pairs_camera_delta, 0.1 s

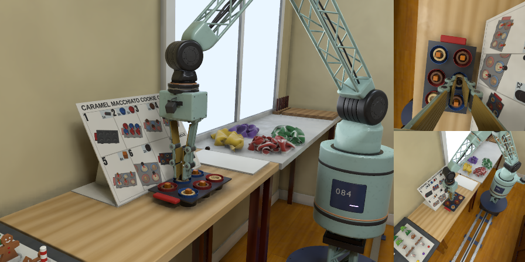R -44 119 1021, -2 98 22, -84 -14 53, 18. Base. Camera 397, 2 -98 -21

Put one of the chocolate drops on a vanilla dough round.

position x=+0 y=+0 z=+0 grip=+15 | base forward=+0 left=+0 turn_left=+0.0
